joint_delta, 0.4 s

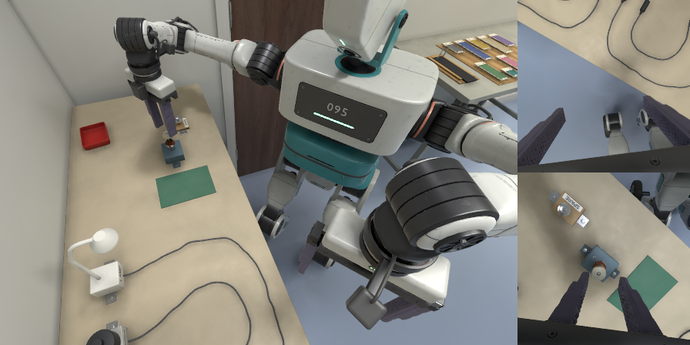R joints 147 93 -119 121 -77 115 39, 299 -424 130, 0 0 -100, 12 99 0, 48. L joints 121 29 -98 80 -64 102 -128, 485 151 215, 0 0 -100, 0 -100 0, 128. Torso joints 258. Base. Camera 658 76 654, -54 -29 -79, -51 86 4

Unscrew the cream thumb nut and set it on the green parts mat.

R490528501509476503482500 B500500500
